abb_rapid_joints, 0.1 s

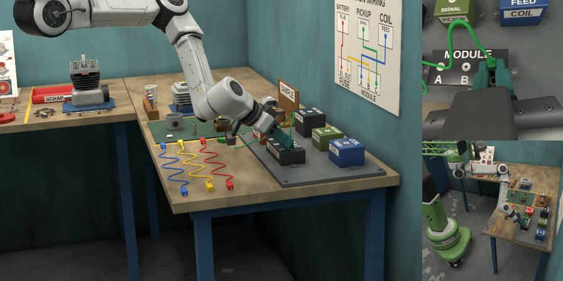R joints -22 89 137 107 163 64 53, 911 -145 75, 74 2 -67, 2 -100 0, 14. Torso joints 458. Base. Camera 144 -1731 631, 32 90 -30, 94 -34 -5
MoveAbsJ [-22.4,89.3,137.2,106.5,163.5,63.7,52.8], vmax, fine, tool0;
g_MoveTo 14.5;
Set_torso [458.3];
Set_base [0.0,0.0,0.0];

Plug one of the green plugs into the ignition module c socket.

MoveAbsJ [-22.5,89.3,137.2,106.5,163.6,63.8,52.7], vmax, fine, tool0;
g_MoveTo 29.8;
Set_base [0.1,0.0,0.0];
